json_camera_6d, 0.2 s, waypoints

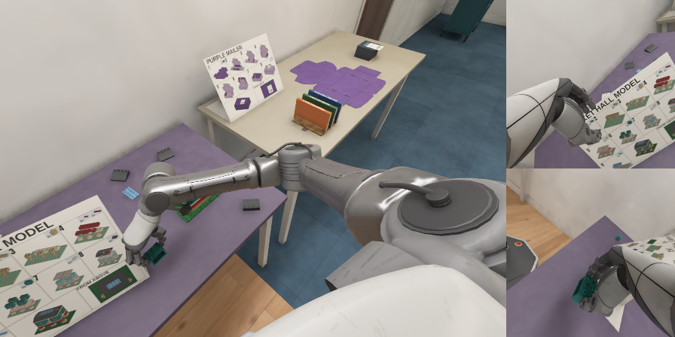R -283 235 679, -1 66 76, -61 60 -53, 41, tips 14 22 134, 26 79 135, 7 79 135, -11 47 60. L -579 188 411, 0 66 75, 54 63 -55, 42, tips 14 -21 134, 26 -80 136, 7 -80 135, -11 -44 71. Base. Camera 777, 0 -66 -75
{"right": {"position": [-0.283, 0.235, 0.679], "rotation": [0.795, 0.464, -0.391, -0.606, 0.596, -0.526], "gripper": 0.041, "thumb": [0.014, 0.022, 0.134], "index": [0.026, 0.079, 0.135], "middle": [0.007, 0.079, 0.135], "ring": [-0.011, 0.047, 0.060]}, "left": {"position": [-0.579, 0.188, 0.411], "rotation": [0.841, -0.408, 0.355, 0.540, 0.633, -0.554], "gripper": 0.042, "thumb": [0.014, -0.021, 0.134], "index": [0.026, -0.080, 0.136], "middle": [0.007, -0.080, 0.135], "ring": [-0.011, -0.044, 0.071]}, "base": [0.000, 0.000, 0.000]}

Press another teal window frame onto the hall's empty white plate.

{"right": {"position": [-0.263, 0.192, 0.701], "rotation": [0.792, 0.463, -0.398, -0.610, 0.597, -0.521], "gripper": 0.027, "thumb": [0.017, 0.059, 0.122], "index": [0.023, 0.059, 0.130], "middle": [0.007, 0.061, 0.129], "ring": [-0.011, 0.047, 0.060]}, "left": {"position": [-0.579, 0.188, 0.411], "rotation": [0.841, -0.408, 0.355, 0.541, 0.633, -0.554], "gripper": 0.043, "thumb": [0.014, -0.021, 0.134], "index": [0.026, -0.080, 0.136], "middle": [0.007, -0.080, 0.135], "ring": [-0.011, -0.044, 0.071]}, "base": [0.000, 0.000, 0.000]}
